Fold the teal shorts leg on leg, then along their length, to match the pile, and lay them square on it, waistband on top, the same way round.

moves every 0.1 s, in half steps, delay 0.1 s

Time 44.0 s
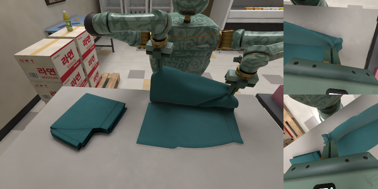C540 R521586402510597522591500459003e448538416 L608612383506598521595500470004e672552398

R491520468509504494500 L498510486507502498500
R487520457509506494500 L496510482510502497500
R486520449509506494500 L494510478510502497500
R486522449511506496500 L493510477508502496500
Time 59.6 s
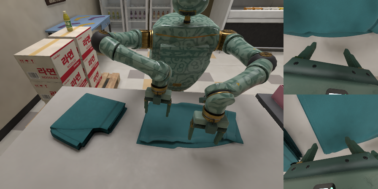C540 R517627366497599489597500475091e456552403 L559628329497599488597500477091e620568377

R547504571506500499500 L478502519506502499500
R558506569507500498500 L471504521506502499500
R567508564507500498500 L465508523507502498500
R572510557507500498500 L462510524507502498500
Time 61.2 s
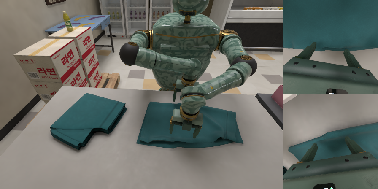C540 R557635393500600500597500475091e487559388 L543635341500600500597500475091e604572378

hold
R498506499 L502506504
R498514499 L502516507500502500500
R498520496 L501524508
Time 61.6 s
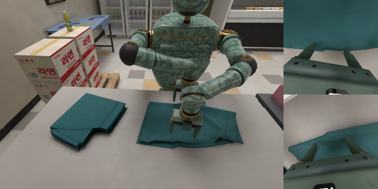C540 R556636393500600500597500475091e487560388 L543635341500600500597500475091e605572378

R498524496 L503526510
R500522497500502500500 L503522510
R500518497 L501518508
R498510499500500500500
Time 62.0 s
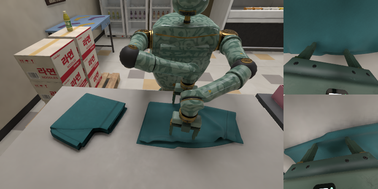C540 R556641392500600500597500474091e487563388 L543641343500600500597500475091e606575378

L500502503
hold
hold
hold
R502502501 L500502500
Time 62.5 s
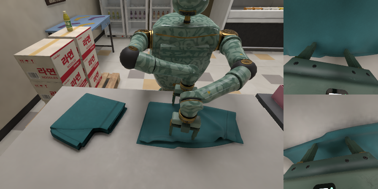C540 R556642392500600500597500474091e487563388 L543642343500600500597500475091e606575378

R502504501 L500504500
R500506500 L500506500
R499506502 L499506502
R499506502 L499506502
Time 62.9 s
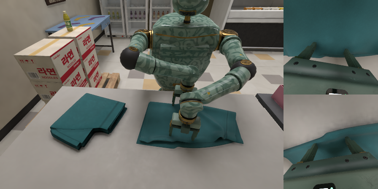C540 R556643391500600500597500474091e488564387 L543643343500600500597500475091e606576378

R500506500 L502508501
R502506501 L502508501
R502504501 L500506500
R500504500 L499506502
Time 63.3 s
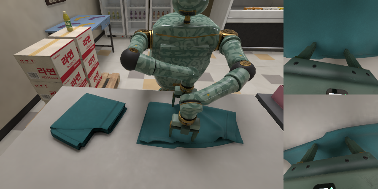C540 R556645392500600500597500474091e488565387 L543645343500600500597500475091e606577378

R499506502 L500506503
R500506500 L502506501
R500506500
hold
L500508500
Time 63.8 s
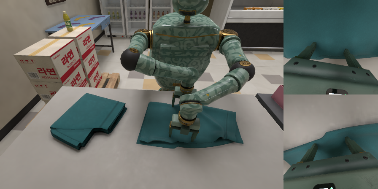C540 R556645392500600500597500475091e488566387 L543645343500600499597500474091e606578379

hold
L502506501
R500506500
hold
hold
R500506500500500500490 L500506500501500498490
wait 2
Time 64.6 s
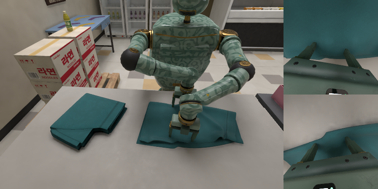C540 R556645392500600500597500475081e488566387 L543645343500600500597500474086e606578379

L502508501
R499504502501500498490 L502506501500500500490
R499504502501500498490 L502506501500500500490
R500506500
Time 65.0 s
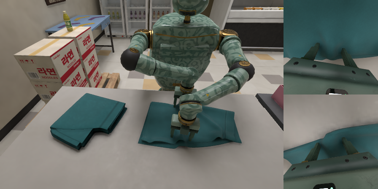C540 R556645392500600500597500475071e488566387 L543645343500600500597500474071e606578379

hold
R499506502500500500490 L502508501501500498490
R499506502500500500490 L502506501501500498490
hold
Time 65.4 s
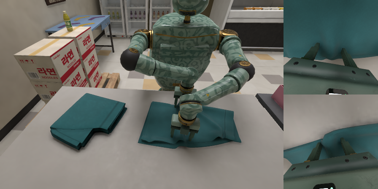C540 R556645392500600500597500475062e488566387 L543645343500600500597500474067e606578379

R500506500 L501508498500500500500
R500506500500500500490 L501506498500500500490
R500506500500500500490 L502506501500500500490
hold
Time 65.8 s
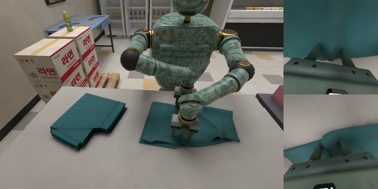C540 R556645392500600500597500475052e488566387 L543645343500600500597500474054e606578379

hold
R499506502502500501491 L500508500500500500490
L500508500500500500490
hold
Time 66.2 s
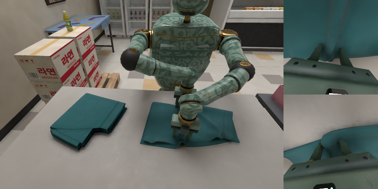C540 R556645392500600500597500475043e488566387 L543645343499600500597501474043e606578379

L503506500501500498503
R500506500500500500490 L503506500501500498492
R500506500500500500490
hold
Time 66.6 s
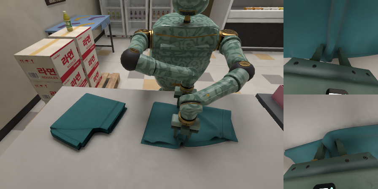C540 R556645392500600500597500475034e488566387 L543645343500600500597500474041e606578379

L500508500
R497506500500500500492 L500508500500500500490
L500506500500500500490
hold
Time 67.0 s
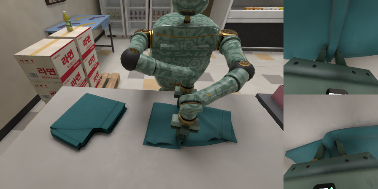C540 R556645392500600499597500475029e488566387 L543645343500600500597500474027e606578379

R500506500
R500506500502500501490 L501508498498500499490
R500506500502500501490 L501508498498500499490
hold
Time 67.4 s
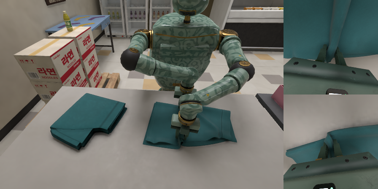C540 R556645392500600500597500475018e488566387 L543645343500600500597500474025e606578379

L500508500500500500491
R499506502500500500491
L501508498
hold
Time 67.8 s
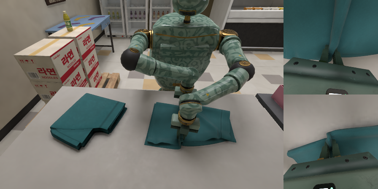C540 R556645392500600500597500475011e488565387 L543645343500600500597500474015e606578379

L503506500500500500494
R500506500501500498495
hold
hold
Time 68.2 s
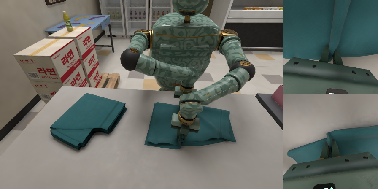C540 R556645392500600500597500475008e488566387 L543645343499600500597500474014e606578378

L501508498
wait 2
R499498502 L501498498
R499488502 L501488498
R500478500 L500478500
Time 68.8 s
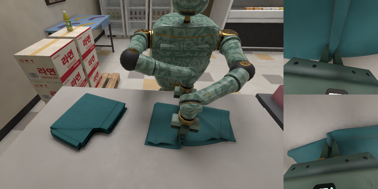C540 R556645392501600500597499475008e487565387 L543645343500600500597500474014e606577378

R500470500500500503500 L502470501
R500464503 L502464501501500498490
R500460503 L500460500
R499460502 L499460502500500500495
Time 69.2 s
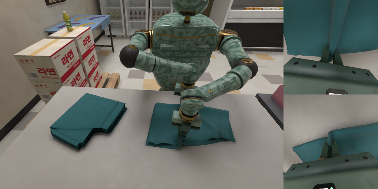C540 R556639391500600500597500475008e487561388 L543639343500600500597500474010e607574378

R500460500 L499458502500500500495
R502458501 L500460500500500500495
R500460500 L500460500
R500464500 L502464501
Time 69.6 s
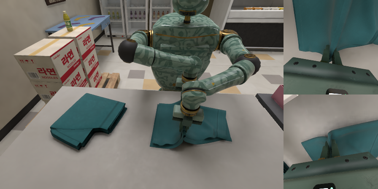C540 R556630391499600500597500475008e486556389 L543630343500600500597500474010e607569378

R499466502 L500466500
R499472502 L499472502
R500478500 L499476502
R500486500
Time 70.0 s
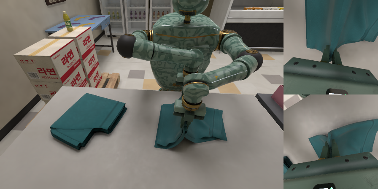C540 R556623391500600500597500475008e485551390 L543623343500600500597500474010e607565378

hold
L502498501
R500500503
L500498500
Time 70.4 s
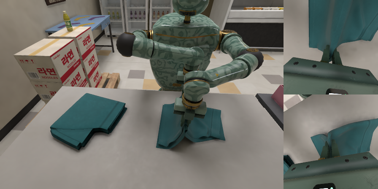C540 R556621391500600500597500475008e485550390 L543622343500600500597500474010e607564378

hold
hold
hold
R502488501500502500500 L500488500
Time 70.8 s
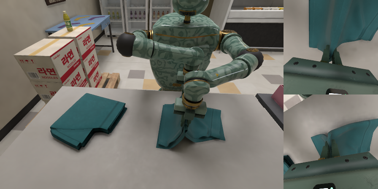C540 R556621391500600500597501475008e485550390 L543621343500600500597500474010e607564378

R503478500 L500478500
R503470500500502500500 L499468502
R501464498 L499464502500502500500
R501460498500502500500 L498458499
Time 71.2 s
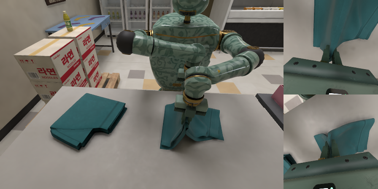C540 R556617391500600500596500473008e485548391 L543617343500600500597500474010e606562379

R504456498500502500500 L498456499500504500500
R504454498500504500500 L498452499
R504452498 L498450499500502500500
R504450498500502500500 L497448500500502500500
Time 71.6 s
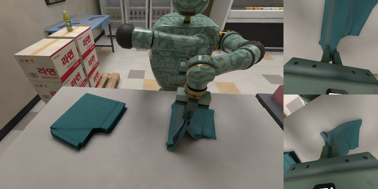C540 R557607390500600500596500471008e485543393 L543607342500600500596500472010e605557380

R504450498500504500500 L500448500500504500500
R504450498 L500450500500504500500
R505450496500502500500 L498450499500504500500
R504452498500504500500 L498452499
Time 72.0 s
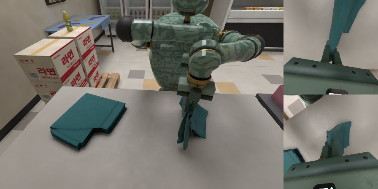C540 R558597389500600500595500469008e485537395 L543596342500600500595500470010e603551381

R502454497 L498454499500502500500
R501460498 L497458500500502500500
R503464500500502500500 L498462499
R503468500 L500468500500502500500
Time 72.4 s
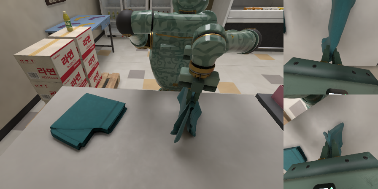C540 R558588388500600500595500468008e486532398 L542587341500600501595500468010e599547384

R503474500500502500500 L500472500
R502484501 L500484500
hold
hold
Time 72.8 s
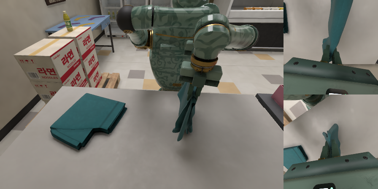C540 R559583388500600500594500467008e487529399 L542583341500600501595500467010e597544385

hold
hold
hold
hold
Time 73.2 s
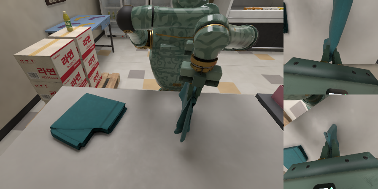C540 R559583388500600500594500467008e487529399 L542583341500600501595500468010e597544385

hold
hold
hold
hold
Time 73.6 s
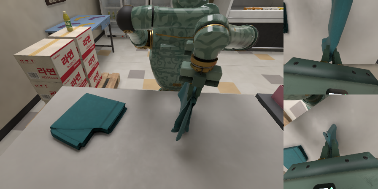C540 R559583388500600500594500467008e487529399 L542583341500600501595500468010e597544385

hold
hold
hold
hold
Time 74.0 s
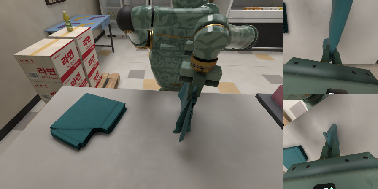C540 R559583388500600500594500467008e487529399 L542583341500600501595500468010e597544385

hold
hold
hold
hold
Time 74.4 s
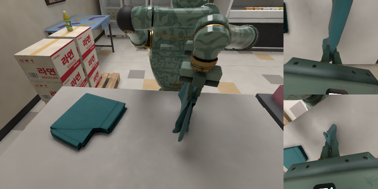C540 R559583388500600500594500467008e487529399 L542583341500600501595500468010e597544385

hold
hold
hold
hold
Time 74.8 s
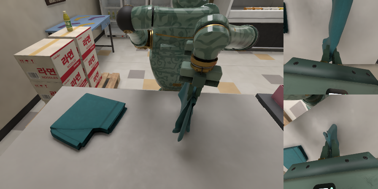C540 R559583388500600500594500467008e487529399 L542583341500600501595500468010e597544385

hold
hold
hold
hold
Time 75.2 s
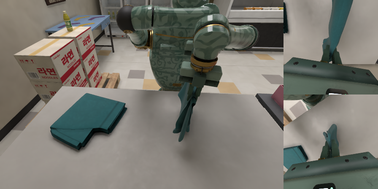C540 R559583388500600500594500467008e487529399 L542583341500600501595500468010e597544385

hold
hold
hold
hold
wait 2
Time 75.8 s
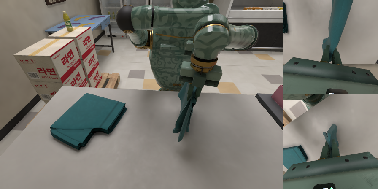C540 R559583388500600500594500467008e487529399 L542583341500600501595500468010e597544385

hold
hold
R494504501 L494504501
R488510499 L487510500497502500500
R482516497499502502500 L483516499
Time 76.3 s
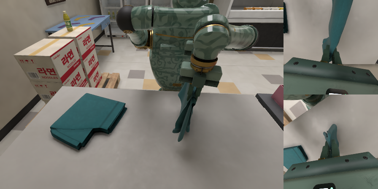C540 R558584388500600500594500467008e486530399 L542583341500600501595500468010e596545385

R482520497 L481520498
R484524495 L482526497500502500500
R485528493 L485530496
R490534493 L489534494
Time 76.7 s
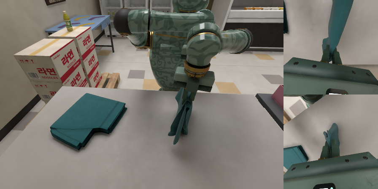C540 R554588386500600500594500466008e483532398 L538588340500600500594500466010e592548386

R494536491 L493534492499500502500
R497536490 L497536490
R497536490 L499538489
R497536490 L499536489
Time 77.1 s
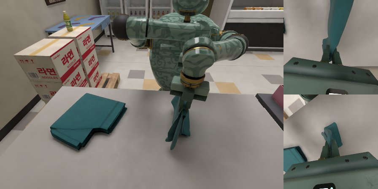C540 R553596384500600500594500466008e482537396 L536596338500600500594500466010e591552385

R499534489 L500532490
R499530492 L499530492
R500524493 L499524492
R500514497 L500512497
